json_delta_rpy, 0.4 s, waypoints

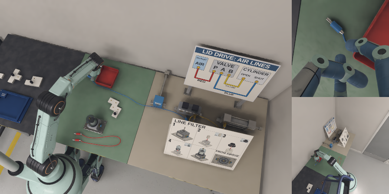R 568 -30 86, 8 34 -94, -15 -92 -35, 25, tips 0 28 103, 15 9 146, -14 8 147. Base. Camera -14 -581 1408, 37 11 -92, 28 -96 0

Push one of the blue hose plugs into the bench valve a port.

{"arm": {"position": {"x": 2.3, "y": 9.9, "z": -13.6}, "rotation": {"roll": 0.1, "pitch": 0.0, "yaw": -0.1}, "thumb": {"thumb_x": 0.0, "thumb_y": -0.1, "thumb_z": 0.0}, "index": {"index_x": 0.1, "index_y": 0.2, "index_z": 0.1}, "middle": {"middle_x": -0.2, "middle_y": 0.2, "middle_z": 0.1}}}
